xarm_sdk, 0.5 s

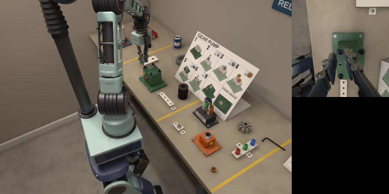R 295 387 1016, 0 0 -100, 92 38 0, 20. Base. Camera -48 -648 1805, 22 67 -71, 93 -37 -6
arm.set_servo_cartesian([295.2, 386.9, 1015.5, 180.0, -0.2, 112.4])
arm.set_gripper_position(123)
base.move(0.0, 0.0, 0.0)

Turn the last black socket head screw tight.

arm.set_servo_cartesian([294.8, 375.2, 1086.9, 180.1, -13.1, 100.9])
arm.set_gripper_position(476)
base.move(-0.2, 0.1, 0.0)
